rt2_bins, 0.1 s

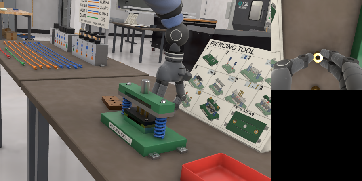R 954 -143 22, 0 1 -100, -99 -15 0, 18, tips 0 -20 176, 15 19 177, -15 21 178. Base. Camera 427 -1002 360, 41 87 -27, 91 -40 10

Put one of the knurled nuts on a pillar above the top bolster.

0 128 128 133 128 128 134 250 128 128 128 128 128 128 128 128 128 128 128 128
